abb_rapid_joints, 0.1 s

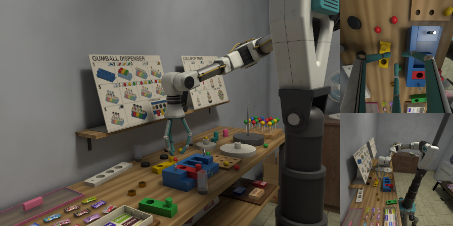R joints 74 21 -102 101 71 -76 -75, 510 14 886, 0 0 -100, -94 35 0, 36, tips 0 -24 199, 21 12 200, -21 12 200. Torso joints 497. Base. Camera -307 808 1235, 72 -68 -16, -69 -72 -4
MoveAbsJ [73.9,21.3,-102.4,101.1,70.9,-75.8,-75.4], vmax, fine, tool0;
g_MoveTo 35.8;
Set_thumb [0.0,-24.5,199.3];
Set_index [21.2,11.9,199.7];
Set_middle [-20.8,12.3,199.6];
Set_torso [496.7];
Set_base [0.0,0.0,0.0];

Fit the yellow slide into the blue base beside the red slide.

MoveAbsJ [73.7,20.4,-101.7,93.2,72.4,-74.1,-82.2], vmax, fine, tool0;
g_MoveTo 35.6;
Set_thumb [0.0,-24.0,199.2];
Set_index [20.6,11.8,199.9];
Set_middle [-20.6,12.2,199.6];
Set_base [0.1,-0.1,0.0];
